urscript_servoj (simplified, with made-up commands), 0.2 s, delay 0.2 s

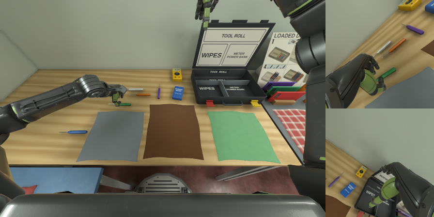R joints 109 23 -68 68 -111 97 -140, 599 -137 371, 0 0 -100, 100 0 0, 96, tips 15 -12 123, 21 106 124, 4 106 125, -13 107 122, -28 104 102. L joints 69 57 -76 113 48 -67 56, 510 228 36, 0 -1 -100, -100 7 0, 14, tips 17 -27 106, 17 -68 107, 6 -43 75, -10 -40 66, -21 -39 60. Torso joints 342. Base. Head 0 52. Camera 98 1 503, 61 0 -79, 0 -100 0
right: servoj([1.9069, 0.4042, -1.1949, 1.1796, -1.9311, 1.6848, -2.4411])
right: rq_move(0)
right: set_thumb([0.015, -0.012, 0.123])
right: set_index([0.021, 0.106, 0.124])
right: set_middle([0.004, 0.106, 0.125])
right: set_ring([-0.013, 0.107, 0.122])
right: set_little([-0.028, 0.104, 0.102])
left: servoj([1.1975, 1.0013, -1.3333, 1.9639, 0.8360, -1.1677, 0.9788])
left: rq_move(219)
left: set_thumb([0.017, -0.027, 0.106])
left: set_index([0.017, -0.068, 0.107])
left: set_middle([0.006, -0.043, 0.075])
left: set_ring([-0.010, -0.040, 0.066])
left: set_little([-0.021, -0.039, 0.060])
set_torso([0.342])
set_base([0.000, 0.000, 0.0000])
set_head([0.0019, 0.9093])

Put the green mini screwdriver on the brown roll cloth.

left: servoj([1.1370, 1.0012, -1.3463, 1.9481, 0.7502, -1.1224, 1.0278])
left: rq_move(218)
left: set_ring([-0.009, -0.040, 0.066])
set_base([0.000, 0.000, 0.0002])
